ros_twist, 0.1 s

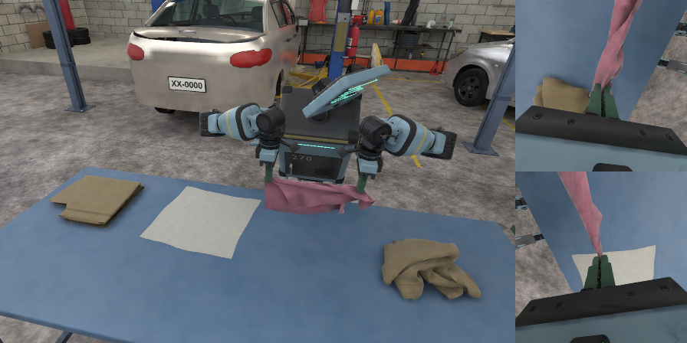R 520 -138 1025, 0 1 -100, 100 1 0, 3. L 517 164 1025, -1 -2 -100, -100 0 1, 3. Base. Camera 1420 2 1588, -84 -17 -51, -21 98 2

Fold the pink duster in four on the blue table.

right_twist: {linear: {x: 0.001, y: 0.004, z: -0.001}, angular: {x: 0.00, y: 0.00, z: 0.00}}
right_gripper: {position: 0.000}
left_twist: {linear: {x: 0.000, y: 0.000, z: 0.000}, angular: {x: 0.00, y: 0.00, z: 0.00}}
left_gripper: {position: 0.000}
cmd_vel: {linear: {x: 0.000, y: 0.000}, angular: {z: 0.00}}
